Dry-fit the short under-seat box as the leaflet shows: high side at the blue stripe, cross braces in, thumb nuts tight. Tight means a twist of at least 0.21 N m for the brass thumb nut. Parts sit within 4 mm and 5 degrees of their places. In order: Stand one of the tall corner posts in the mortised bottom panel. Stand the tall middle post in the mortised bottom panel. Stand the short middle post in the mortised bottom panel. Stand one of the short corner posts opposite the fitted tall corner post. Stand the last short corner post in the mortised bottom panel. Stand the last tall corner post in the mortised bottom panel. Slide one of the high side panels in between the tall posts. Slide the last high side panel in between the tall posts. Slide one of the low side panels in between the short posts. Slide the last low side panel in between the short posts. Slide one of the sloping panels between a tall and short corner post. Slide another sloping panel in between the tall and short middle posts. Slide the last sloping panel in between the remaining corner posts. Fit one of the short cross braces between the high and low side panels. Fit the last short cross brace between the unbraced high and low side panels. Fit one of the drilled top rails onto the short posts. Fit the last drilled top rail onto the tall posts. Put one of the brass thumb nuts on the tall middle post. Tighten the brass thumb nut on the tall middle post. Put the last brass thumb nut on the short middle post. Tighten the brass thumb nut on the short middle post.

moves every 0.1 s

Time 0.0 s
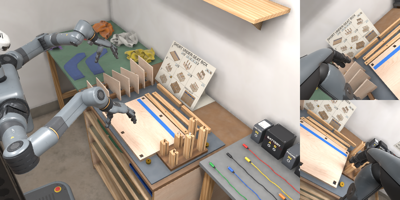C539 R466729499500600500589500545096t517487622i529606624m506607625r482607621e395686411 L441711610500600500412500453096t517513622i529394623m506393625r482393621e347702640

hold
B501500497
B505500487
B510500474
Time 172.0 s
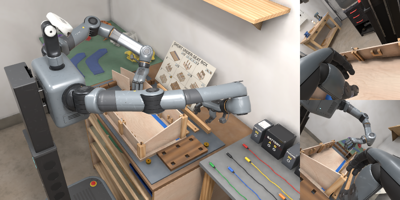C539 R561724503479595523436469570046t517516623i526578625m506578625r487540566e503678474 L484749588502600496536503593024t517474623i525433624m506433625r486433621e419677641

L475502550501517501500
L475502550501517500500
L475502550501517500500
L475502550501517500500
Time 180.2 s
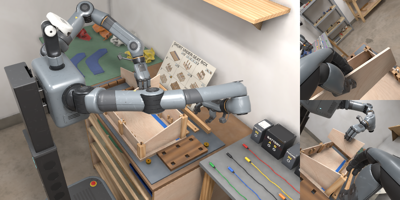C539 R561724503479595523436469570046t517516623i526578625m506578625r487540566e503678474 L489728560500600500460500592000t517461623i524444624m506446625r487449621e416654633

hold
hold
L500501501499500499500
L501502502498501498500
L501502503497502498500
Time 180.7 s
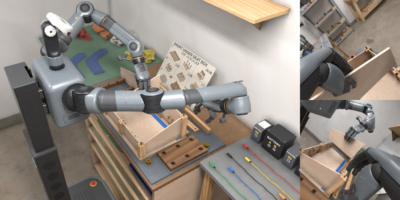C539 R561724503479595523436469570046t517516623i526578625m506578625r487540566e503678474 L490728561501600499460502592000t517461623i524444624m506447625r487449621e415655635

L501502503497502499500
L500504502
L500505500
L500506499
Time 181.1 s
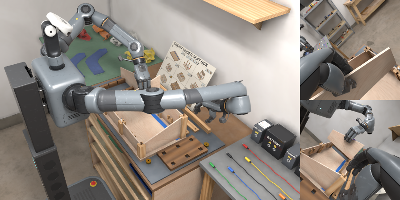C539 R561724503479595523436469570046t517516623i526578625m506578625r487540566e503678474 L490730561502600496462504592000t517461623i524444624m506447625r487449621e415658636

L500506500
L501504501
L502501502
hold
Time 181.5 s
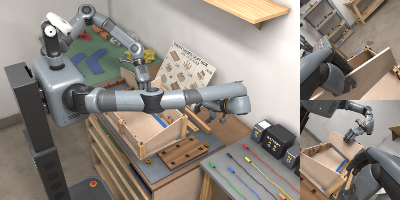C539 R561724503479595523436469570046t517516623i526578625m506578625r487540566e503678474 L491732562502600496462504592000t517461623i524444624m506447625r487449621e416659636

L500500501500499499500
hold
L499500501500499500500
L499500501500499500500
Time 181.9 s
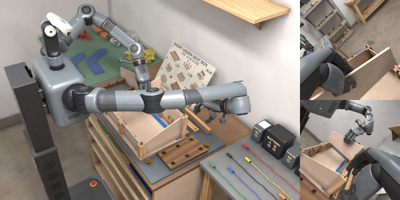C539 R561724503479595523436469570046t517516623i526578625m506578625r487540566e503678474 L490732562502600496461505592000t517461623i524444624m506447625r487449621e416659637

Lt505470486m500512493
L500500500
L501500500500501500500
hold
